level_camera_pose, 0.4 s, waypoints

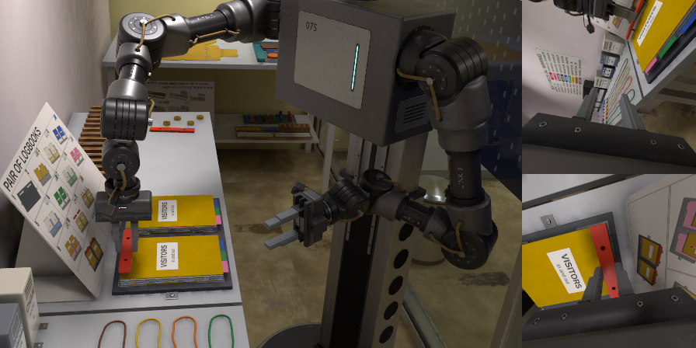R -250 705 1018, 0 100 0, -99 0 -14, 23. L 52 647 995, -82 10 -57, 8 100 5, 40. Base. Camera 1616, 2 46 89, 100 -5 0
R437676505500600500401500486023 L513662499418510443508600505040 B500500500

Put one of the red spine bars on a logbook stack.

R438678505500600500401500486012
